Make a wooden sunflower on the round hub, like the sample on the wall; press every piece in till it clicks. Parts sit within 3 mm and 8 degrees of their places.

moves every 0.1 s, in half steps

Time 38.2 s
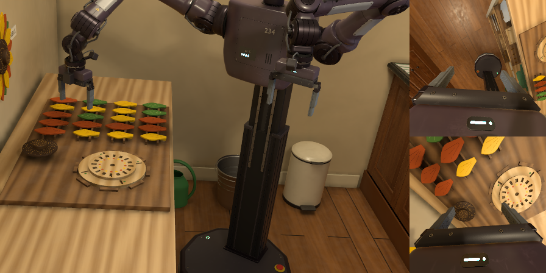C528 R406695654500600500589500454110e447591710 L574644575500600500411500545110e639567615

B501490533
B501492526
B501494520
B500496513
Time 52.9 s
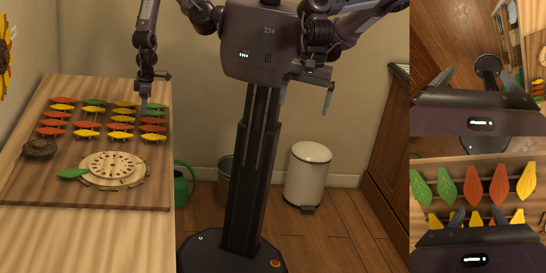C528 R460725723500600500509500400060e464590757 L583644577500600500407500537110e643567622

R535500590500508500500e529460498
R529502575
R525508560500502500500
R521514548
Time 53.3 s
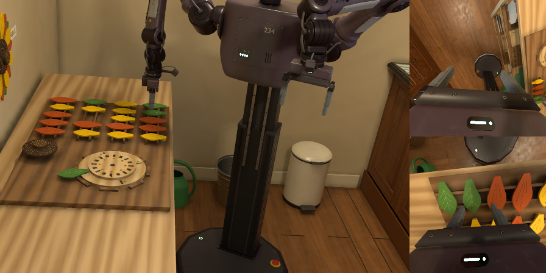C528 R466727739500600500506500400060e469584758 L583644576500600500407500537110e643567622

R512518530
R504518511
R502512503
hold
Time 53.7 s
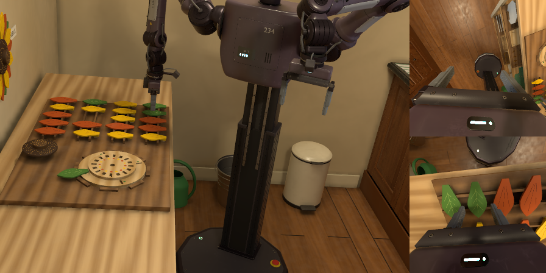C528 R467730742500600500506500400060e467586758 L582644577500600500407500537110e643567622

hold
hold
R503498501
hold
R502500499
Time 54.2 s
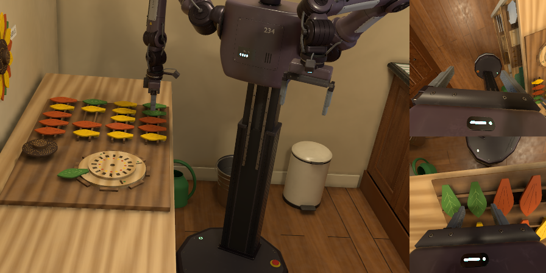C528 R467730742500600500506500400060e467586758 L583644577500600500407500537110e643567622

R500500500
R500500500
hold
hold
R504516502
